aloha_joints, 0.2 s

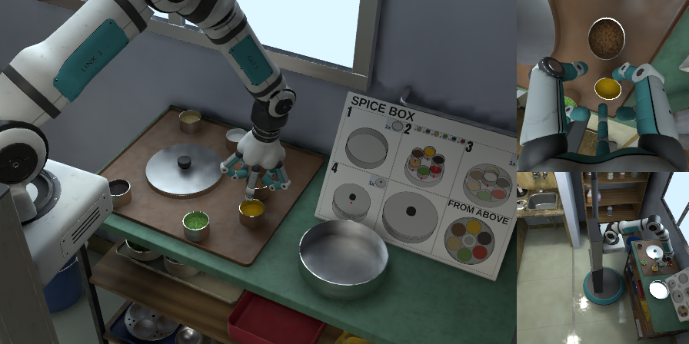R joints 26 53 96 12 38 96, 542 -195 91, -5 17 -98, -66 -75 -9, 59, tips 0 -49 146, 35 -11 146, 16 22 108, -21 29 146, -26 -8 108. Torso joints 861. Base. Camera -487 -674 1101, 69 31 -65, 41 -91 0
[0.448, 0.931, 1.675, 0.210, 0.663, 1.668, 0.37, 0.000, -0.049, 0.146, 0.035, -0.011, 0.146, 0.016, 0.022, 0.108, -0.021, 0.029, 0.146, -0.026, -0.008, 0.108, 0.861, 0.000, 0.000, 0.000]

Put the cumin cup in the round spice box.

[0.369, 0.970, 1.602, 0.084, 0.615, 1.996, 0.37, 0.000, -0.048, 0.146, 0.035, -0.011, 0.146, 0.016, 0.022, 0.108, -0.021, 0.029, 0.147, -0.026, -0.008, 0.108, 0.861, 0.000, 0.000, 0.000]
